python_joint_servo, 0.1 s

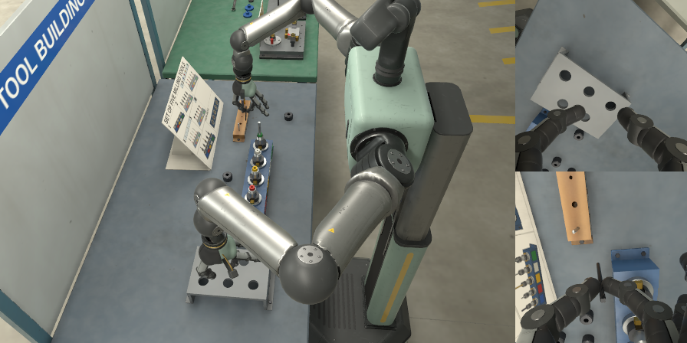R joints 98 67 -116 99 -70 -1 -57, 481 -432 191, 1 -1 -100, -100 2 -1, 0, tips 0 -10 145, 23 82 143, 0 8 147, -23 86 142. L joints 122 63 -123 118 -79 10 -7, 453 349 315, 1 0 -100, 85 52 1, 32, tips 0 26 145, 23 -103 129, 0 -24 146, -23 -102 129. Torso joints 894. Base. Camera 259 891 1346, 9 -65 -75, -99 -9 -5
right.servo_j([1.705, 1.165, -2.031, 1.733, -1.222, -0.013, -0.994])
right.gripper.move(0.000)
right.move_thumb(0.000, -0.010, 0.145)
right.move_index(0.023, 0.082, 0.143)
right.move_middle(0.000, 0.008, 0.147)
right.move_ring(-0.023, 0.086, 0.142)
left.servo_j([2.126, 1.101, -2.150, 2.056, -1.384, 0.172, -0.120])
left.gripper.move(0.032)
left.move_thumb(0.000, 0.026, 0.145)
left.move_index(0.023, -0.103, 0.129)
left.move_middle(0.000, -0.024, 0.146)
left.move_ring(-0.023, -0.102, 0.129)
torso.move(0.894)
base.move(0.000, 0.000, 0.000)

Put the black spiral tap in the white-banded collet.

right.servo_j([1.733, 1.150, -2.000, 1.871, -1.274, -0.022, -0.846])
right.move_thumb(0.000, -0.004, 0.143)
right.move_middle(0.000, -0.003, 0.143)
right.move_ring(-0.023, 0.090, 0.138)
left.servo_j([2.122, 1.101, -2.151, 2.056, -1.380, 0.167, -0.121])
left.move_index(0.023, -0.103, 0.128)
torso.move(0.896)
